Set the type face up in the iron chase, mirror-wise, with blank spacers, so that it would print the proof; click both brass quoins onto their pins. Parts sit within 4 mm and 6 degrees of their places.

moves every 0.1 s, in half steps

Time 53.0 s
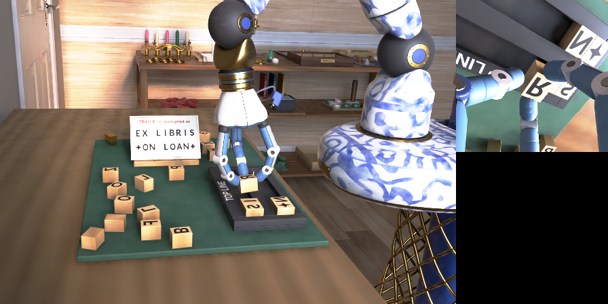C519 R510574447514599495521492402025t500483643i521508645m480507645e544457492

R500514497
R502526494
R501528496
R500518500502500501500
R499510502499500507500
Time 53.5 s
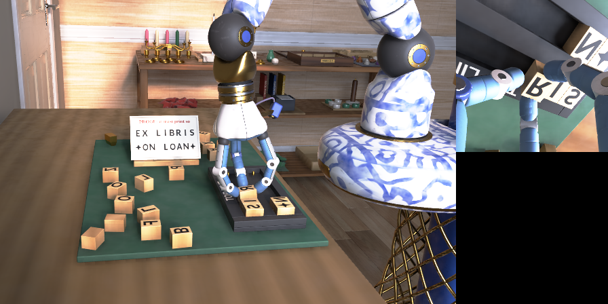C519 R510580446513599495521493402025t500483643i521508645m480507645e541460490

R500504500498500514500
R503502500497500516500
R504502501497500516500
R504506501
R503506500499500504500
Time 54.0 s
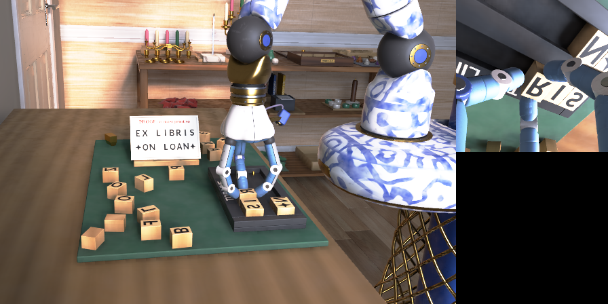C519 R511581446502600493521493403025t500483643i521508645m480507645e546457489

R503508497
R502508494
hold
hold
R501500498
hold
